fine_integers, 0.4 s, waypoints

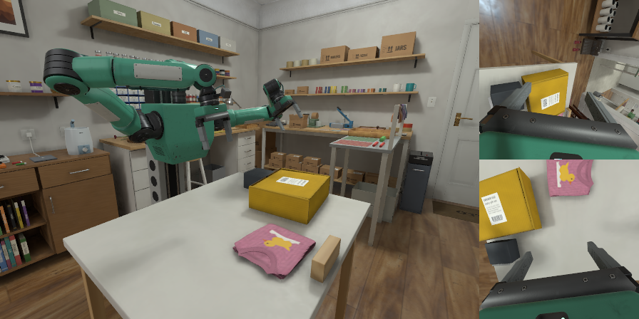R 543 -215 272, 19 9 -98, 5 -100 -8, 109. L 561 279 304, 59 -5 -81, 80 -7 59, 107. Base. Camera 1067 -751 401, -61 75 -25, 78 63 0
54335,-21483,27219,-30389,-660,-2926,10899,56131,27857,30420,19260,17714,5748,10691,0,0,0

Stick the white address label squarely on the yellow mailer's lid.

53879,-22694,27717,-30267,-626,-3111,10899,56089,28079,30673,19418,17820,5676,10691,-3,-3,-1
